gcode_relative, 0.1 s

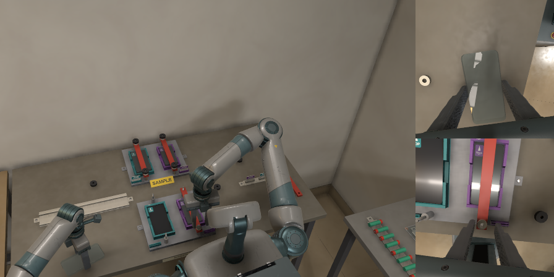R 351 -24 80, 0 0 -100, -13 -99 0, 42. L 414 436 15, 0 0 -100, -97 -22 0, 71. Base. Camera -544 415 1379, 68 -34 -65, -41 -91 5

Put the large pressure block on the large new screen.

T1 G91 G1 X4.4 Y-19.2 Z6.2
T2 G91 G1 X3.8 Y-9.1 Z6.8 A0.0 B-0.1 C3.1 S61.4
